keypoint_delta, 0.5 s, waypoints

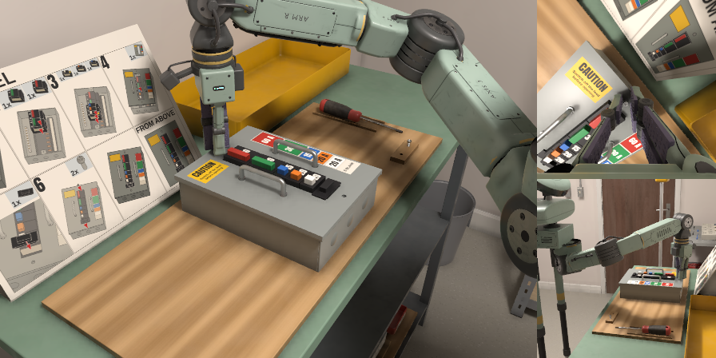R -88 443 764, 0 100 0, -27 0 96, 13. Base. Camera 548, 0 56 83, 100 0 0

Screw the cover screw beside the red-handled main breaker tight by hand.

R501500498506500507495500493 B500500500
